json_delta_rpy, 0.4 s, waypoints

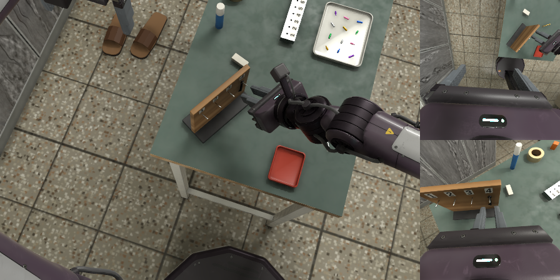R 545 157 95, 34 60 -72, 87 -50 0, 19. L 457 412 411, 0 0 -100, 0 -100 0, 110. Camera 192 151 925, 26 7 -96, 31 -95 2

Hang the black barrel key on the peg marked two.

{"right": {"position": {"x": 10.6, "y": 15.9, "z": -15.0}, "rotation": {"roll": -0.1, "pitch": -0.1, "yaw": 0.4}}, "left": {"position": {"x": 0.0, "y": 0.4, "z": -0.2}}}
